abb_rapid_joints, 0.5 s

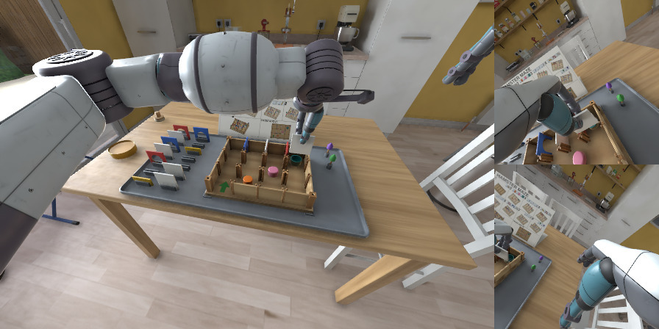R joints 128 67 -56 113 -102 95 -138, 693 -350 367, 0 0 -100, 100 0 0, 119, tips 21 -14 152, 30 130 154, 6 130 155. L joints 131 26 -87 109 55 -88 83, 764 -63 172, 6 0 -100, -100 -1 -6, 0, tips 21 -47 153, 30 -66 155, 6 -67 155. Torso joints 272. Base. Head 12 42. Camera 262 18 477, 73 15 -67, 21 -98 0
T_ROB_R: MoveAbsJ [127.5,66.9,-56.4,113.4,-102.4,95.1,-138.1], vmax, fine, tool0;
T_ROB_R: g_MoveTo 119.0;
T_ROB_R: Set_thumb [21.3,-13.6,151.9];
T_ROB_R: Set_index [29.9,129.6,153.6];
T_ROB_R: Set_middle [5.7,130.3,154.5];
T_ROB_L: MoveAbsJ [130.6,26.2,-87.4,108.8,54.9,-87.7,83.0], vmax, fine, tool0;
T_ROB_L: g_MoveTo 0.0;
T_ROB_L: Set_thumb [21.4,-46.5,153.0];
T_ROB_L: Set_index [29.9,-66.2,154.9];
T_ROB_L: Set_middle [6.4,-67.0,154.7];
Set_torso [271.7];
Set_base [0.0,0.0,0.0];
Set_head [12.0,42.1];

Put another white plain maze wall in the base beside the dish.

T_ROB_L: MoveAbsJ [129.7,26.2,-88.1,109.4,52.7,-87.7,84.2], vmax, fine, tool0;
T_ROB_L: g_MoveTo 0.2;
T_ROB_L: Set_thumb [23.4,-63.9,147.1];
T_ROB_L: Set_index [29.2,-54.4,150.6];
T_ROB_L: Set_middle [6.6,-61.3,152.2];
Set_base [0.1,0.0,0.0];
